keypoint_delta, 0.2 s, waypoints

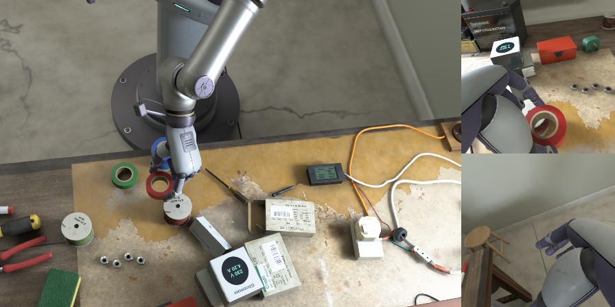R -251 935 883, -5 66 -75, -93 24 27, 106, tips 16 -12 136, 28 115 137, 5 116 138, -18 116 134. L -11 1108 517, -35 92 -19, -56 -4 83, 27, tips 16 -14 137, 26 -85 138, 6 -31 79, -11 -28 71. Camera 1199, 11 87 47, 99 -13 0

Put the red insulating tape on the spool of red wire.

R500500500 L531503481510501483496499509t502487498i499514497m500500500r500500500
